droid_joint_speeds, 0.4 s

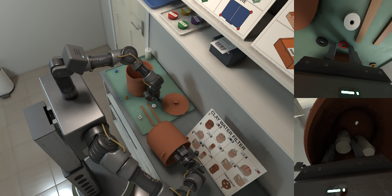R joints 53 64 -91 88 -12 66 -48, 435 -288 152, -5 100 -7, 0 -7 -100, 51. L joints 86 -4 -130 68 -66 4 -114, 555 124 19, 4 27 -96, -99 15 0, 39. Torso joints 853. Base. Camera 30 -645 1317, 32 49 -81, 85 -53 1

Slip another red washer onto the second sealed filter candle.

[0.00, 0.00, 0.00, 0.00, 0.00, 0.00, 0.00, 0.63, 0.00, 0.00, 0.00, 0.01, 0.00, 0.00, 0.00, 0.79, 0.000, 0.000, 0.000, 0.000]
